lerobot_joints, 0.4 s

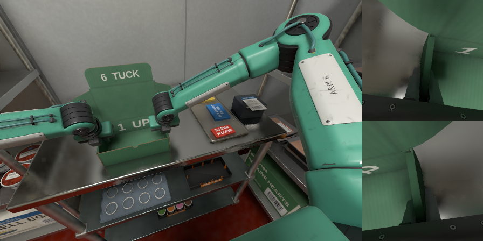R joints 117 25 -126 111 77 -57 91, 598 -96 19, 43 -1 -90, -2 -100 0, 10. L joints 102 39 -106 115 68 -72 80, 601 143 34, 46 -1 -89, -2 -100 0, 10. Torso joints 567. Base. Head -18 40. Camera 128 -26 469, 73 -24 -64, -31 -95 0
{"right_j1.pos": 117.0, "right_j2.pos": 24.6, "right_j3.pos": -126.0, "right_j4.pos": 111.4, "right_j5.pos": 77.2, "right_j6.pos": -57.3, "right_j7.pos": 91.2, "right_grip.pos": 9, "left_j1.pos": 102.5, "left_j2.pos": 39.1, "left_j3.pos": -106.5, "left_j4.pos": 114.6, "left_j5.pos": 67.9, "left_j6.pos": -71.6, "left_j7.pos": 79.8, "left_grip.pos": 9, "t1.pos": 567.1, "forward.pos": 0.0, "left.pos": 0.0, "turn_left.pos": 0.0, "pan.pos": -17.9, "tilt.pos": 40.0}

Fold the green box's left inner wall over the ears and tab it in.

{"right_j1.pos": 115.1, "right_j2.pos": 24.1, "right_j3.pos": -127.4, "right_j4.pos": 111.5, "right_j5.pos": 72.0, "right_j6.pos": -55.6, "right_j7.pos": 94.5, "right_grip.pos": 7, "left_j1.pos": 100.9, "left_j2.pos": 38.7, "left_j3.pos": -107.0, "left_j4.pos": 113.5, "left_j5.pos": 67.0, "left_j6.pos": -70.4, "left_j7.pos": 79.3, "left_grip.pos": 8, "t1.pos": 565.0, "forward.pos": 0.0, "left.pos": 0.0, "turn_left.pos": 0.0, "pan.pos": -17.9, "tilt.pos": 40.0}
